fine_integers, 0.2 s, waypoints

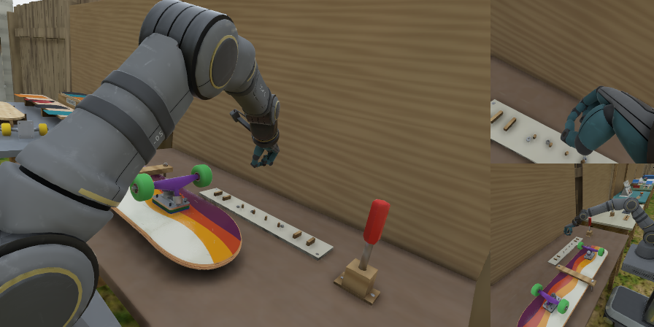R 625 221 154, 2 37 -93, 100 -7 0, 0, tips 14 32 90, 16 42 91, 6 37 57. Base. Camera 35 -251 377, 72 64 -28, 68 -72 14
62537,22114,15400,-20897,-19474,-3981,0,1438,3234,9011,1617,4176,9104,565,3724,5669,0,0,0

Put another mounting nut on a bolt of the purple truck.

65366,22003,9675,-21504,-19161,-3830,0,1479,3371,8957,1628,4082,9066,547,3661,5632,1,-48,0
